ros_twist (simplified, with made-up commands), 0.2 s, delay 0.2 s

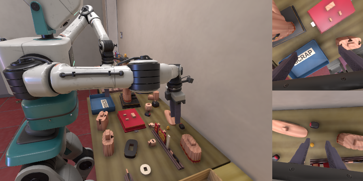R 605 -170 86, 15 -3 -99, -18 -98 1, 48. L 320 120 163, 0 0 -100, -41 -91 0, 128. Base. Camera 199 -684 518, 31 86 -41, 94 -33 1

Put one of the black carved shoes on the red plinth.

right_twist: {linear: {x: 0.073, y: 0.013, z: -0.046}, angular: {x: -0.01, y: -0.06, z: 0.01}}
right_gripper: {position: 0.048}
left_twist: {linear: {x: 0.000, y: 0.000, z: 0.000}, angular: {x: 0.00, y: 0.00, z: 0.00}}
left_gripper: {position: 0.128}
cmd_vel: {linear: {x: 0.000, y: 0.000}, angular: {z: 0.00}}
